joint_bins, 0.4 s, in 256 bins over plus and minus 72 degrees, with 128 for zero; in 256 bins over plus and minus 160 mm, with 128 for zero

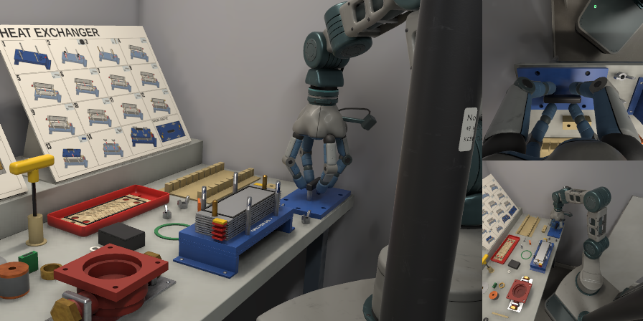R joints 52 -49 14 108 1 57 -82, 522 -152 46, 0 -1 -100, 19 98 -1, 40, tips 0 -30 157, 29 0 157, 0 29 157, -29 0 157. Torso joints 526. Base. Camera -356 491 369, 85 -45 -26, -46 -89 5

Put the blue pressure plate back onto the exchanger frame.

128 128 128 128 128 128 128 44 128 134 126 119 128 126 128 120 126 136 128 126 128 128 128 128
